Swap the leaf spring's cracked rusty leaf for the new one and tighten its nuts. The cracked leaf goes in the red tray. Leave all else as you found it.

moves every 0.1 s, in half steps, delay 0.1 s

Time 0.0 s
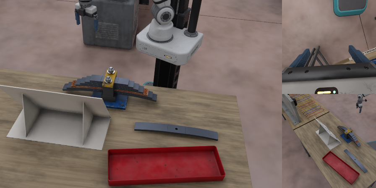C543 R439726627500600499587500450110e514617647

hold
B503500504
B511500515
B521501531
B532501549
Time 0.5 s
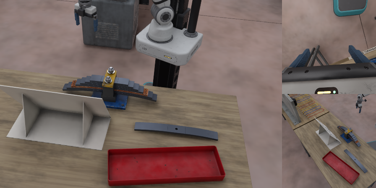C543 R439726624500600499587500451110e514617645

R500500496 B540502565
B547503580
R503500495 B550504589
R501500498 B551505595
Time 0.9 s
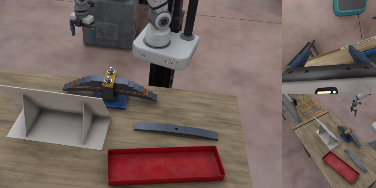C543 R438726595500600499593500462110e510617628

B548506593
B542507585
B536509570
R502500501 B527511546
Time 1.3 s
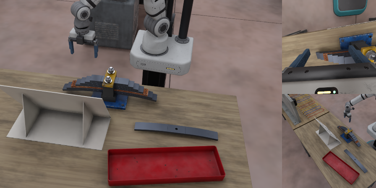C543 R445726556500600499598500482110e508617604

B514511523
hold
R498498508
hold
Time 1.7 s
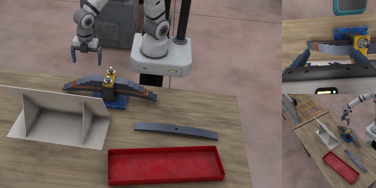C543 R449726545500600499599500489110e509617593

hold
hold
hold
hold
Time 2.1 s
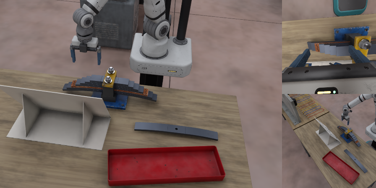C543 R448726545500600499599500489110e509617594

hold
hold
R500500500500502500500 B500500500
R504500500500512500500
R510498498500526500460
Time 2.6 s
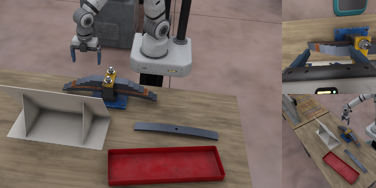C543 R448726546500600499599500489110e509617594

R517496497500552500460
R524496496500574500460
R529496494500594500460
R534496494500604500460
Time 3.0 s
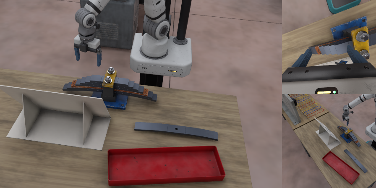C543 R451726545500600499593500464100e511617595

R537496493500610500460
R537494493500612500464
R537494493500614500500
R536494495500614500500
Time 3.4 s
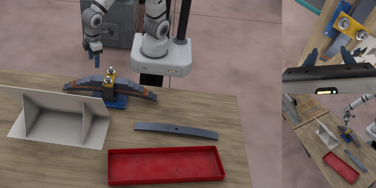C543 R457725544500600499547500412064e515615596

R537496493500612500500
R537496493500612500500
R537496493500612500500
R536496495500612500500
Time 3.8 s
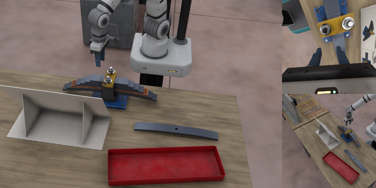C543 R466724542500600500462500408042e519614598

R536498495500612500500
R535500492500612500500
R532502493499602502500
R529504496499590502500
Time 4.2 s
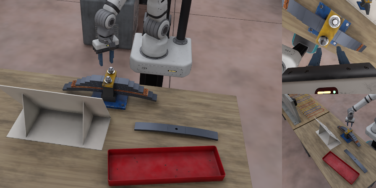C543 R473724541500600500408500461042e522614600

R521504497500566500500
R512502497500544500500
R507502499500522500500
hold
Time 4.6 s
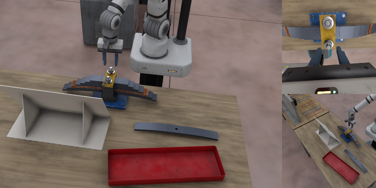C543 R477724541500600500400500506042e524613600

hold
hold
R500508500
R500518500
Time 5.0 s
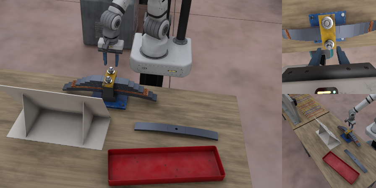C543 R478724540500600500401500512042e524613601

R499532502
R497540501
R500536500
R500524500501502498460
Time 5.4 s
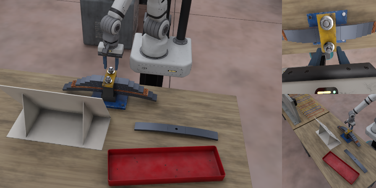C543 R477731541500600500401500512042e521614598

R500512500500502500460
R500506500498500499460
R500504500498500499467
R500502500500500500500
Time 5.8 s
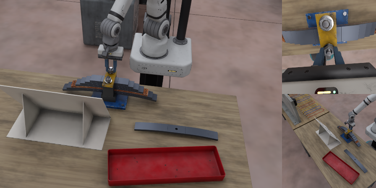C543 R477734541500600500401500513025e520615596

hold
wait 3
R500502500500458500500
R500502500500414500500
R500502500500386500500
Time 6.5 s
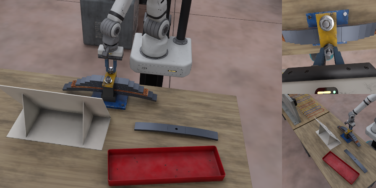C543 R477734541500600500401500512024e520615596

R500502500501380498500
R500502500501378498500
R500502500501378498500
R500502500501378498500
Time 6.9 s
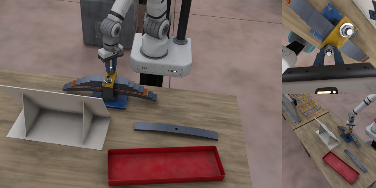C543 R477733541500600500427500432024e520615596

R500502500501378498500
R500502500501378498500
R500500500503378499500
R500500500503378499500
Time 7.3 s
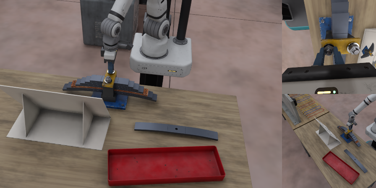C543 R477733541499600499502499400024e520615596

R500502500503378499500
R500502500503378499500
R500502500503378499500
R500502500503380499500
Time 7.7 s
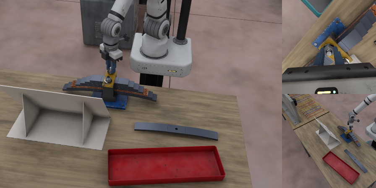C543 R477733541499600499576500435024e520615596

R500500500503380499500
R500500500503380499500
R500502500503378499500
R500502500502380501500
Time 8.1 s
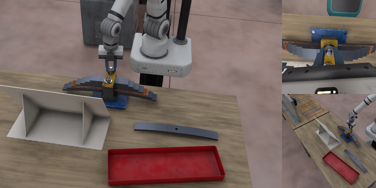C543 R477733541500600499600500502024e520615596

R500502500502380501500
R500502500502380501500
R500500500502378501500
R500500500502378501500
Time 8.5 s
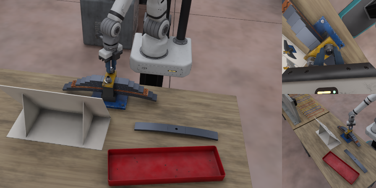C543 R477733541500600499566501575024e520615596

R500500500500380500500
R500502500501380498500
R500502500500384500500
R500502500500406500500
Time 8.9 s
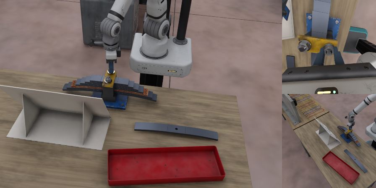C543 R477733541500600499478501598024e520615596

R500502500500436500510
R500502500500468500500
hold
hold
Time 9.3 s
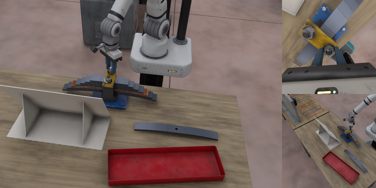C543 R477733541500600499435501576034e520615596

R500498500500508500500
R500498500500546500500
R500500500500590500500
R500500500500614500500
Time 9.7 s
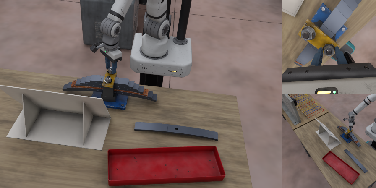C543 R477733541500600499443501582034e520615596

R500500500500620500500
R500500500502620501500
R500500500502620501500
R500500500500620500500
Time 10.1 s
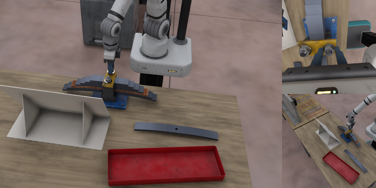C543 R477733541500600500520500598034e520615596

R500500500499620502500
R500500500499620502500
R500498500500620500500
R500498500500620500500
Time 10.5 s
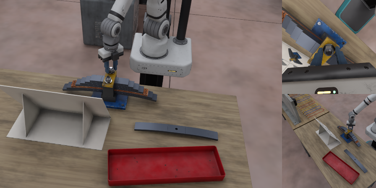C543 R477733541500600500580501560034e520615596

R500500500500622500500
R500500500502620501500
R500500500500620500500
R500500500499620502500
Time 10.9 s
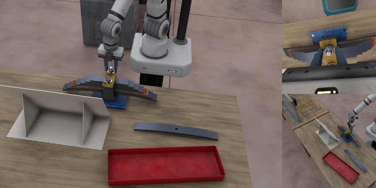C543 R477733541500600500596500471034e520615596

R500500500499620502500
R500500500500620500500
R500500500500620500500
R500500500500620500500
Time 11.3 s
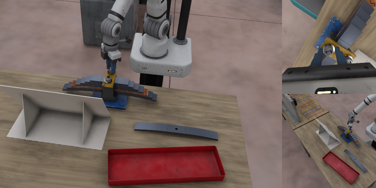C543 R477733541499600500552500415034e520615596

R500500500500620500500
R500500500500620500500
R500500500499622502500
R500498500499622502500
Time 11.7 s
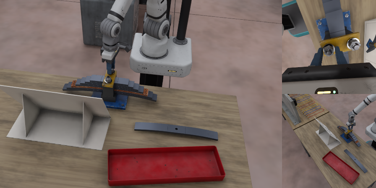C543 R477733541500600500462500408034e520615596

R500498500500616500500
R500500500500596500500
R500500500500572500466
R502500501500544500500
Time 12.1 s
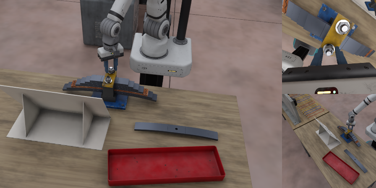C543 R477733540500600500408500461034e520615596

R500500500500520500500
R500500500500506500500
hold
hold
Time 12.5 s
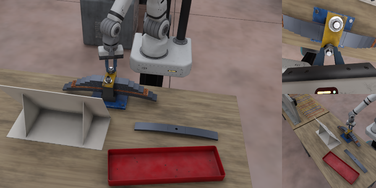C543 R477733541500600500402500481024e520615596

hold
hold
R500500500500458500500
R500500500500414500500
R500500500500386500500
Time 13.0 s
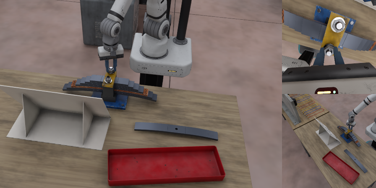C543 R477733541500600500404500472024e520615596

R500500500500382500500
R500500500500380500500
R500500500501380498500
R500500500501380498500
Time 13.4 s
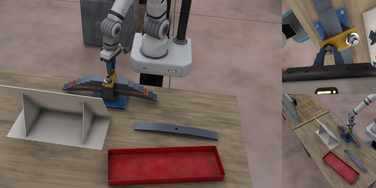C543 R477733541500600500463500407024e520615596

R500500500501380498500
R500500500501380498500
R500500500501378498500
R500500500501378498500
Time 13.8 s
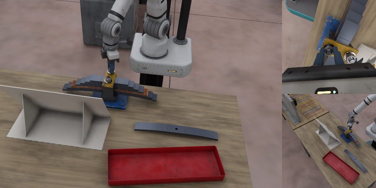C543 R477733541500600500543500410024e520615596

R500500500501380498500
R500500500501380498500
R500500500500380500500
R500500500500378500500
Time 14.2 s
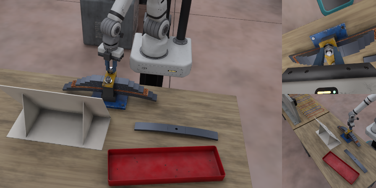C543 R477733541500600500596500472024e520615596

R500500500500378500500
R500500500500380500500
R500500500500380500500
R500500500501380498500
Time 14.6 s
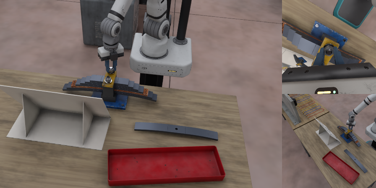C543 R477733541500600499585501552024e520615596

R500500500501380498500
R500500500501380498500
R500500500501378498500
R500500500501378498500
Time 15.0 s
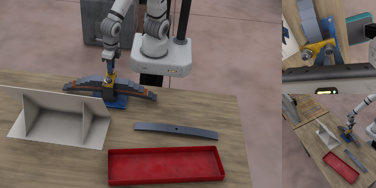C543 R477733541500600499519501598024e520615596

R500500500501382498500
R500500500501398498500
R500500500501418498510
R500500500501452498500
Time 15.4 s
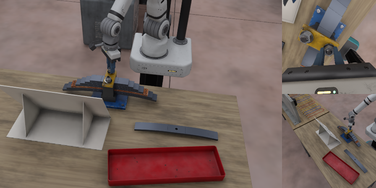C543 R477733541500600499446501584024e520615596

hold
hold
R500500500502508501500
R500500500502546501500
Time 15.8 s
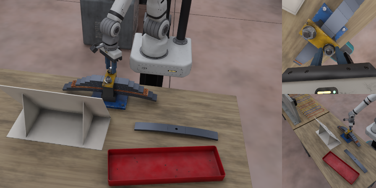C543 R477733541501600500435501576034e520615596

R500500500499590502500
R502500501499614502500
R502500501500620500500
R500498500500620500500
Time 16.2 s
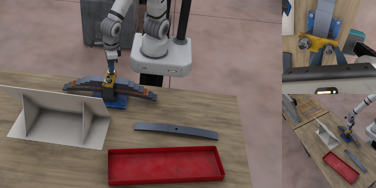C543 R478733541500600500489500599034e520615596

R498500499500620500500
R500500500499620502500
R500500500499620502500
R500498500502620501500
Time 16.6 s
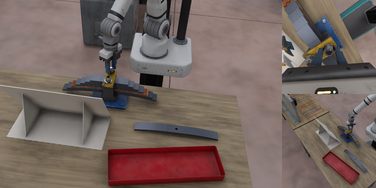C543 R477733541500600499566501575034e520615596

R500498500500620500500
R500500500500620500500
R500500500500620500500
R500500500500620500500
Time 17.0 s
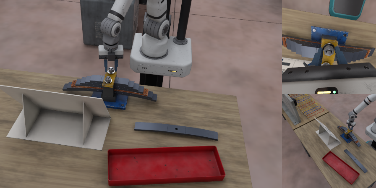C543 R477733541500600500600500502034e520615596

R500500500500622500500
R502500501502622501500
R500500500501620503500
R500500500499620502500
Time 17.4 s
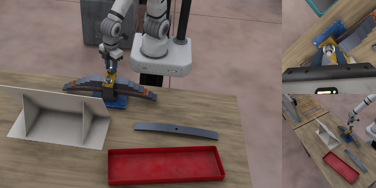C543 R478733541500600500568500427034e520615596

R499500502499620502500
R499498502500620500500
R500500500500620500500
R500500500500620500500
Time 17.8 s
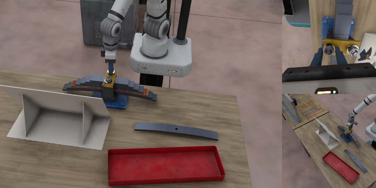C543 R477733541500600500502500400034e520615596

R500500500499620502500
R500500500499620502500
R500500500499616502500
R500500500500598500500
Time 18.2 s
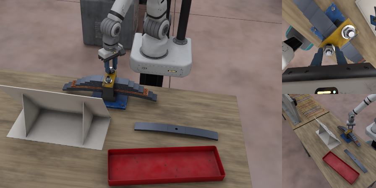C543 R477733541500600500421500439034e520615596

R500500500500572500466
R500500500500542500500
R500498500500520500500
R500498500500508500500
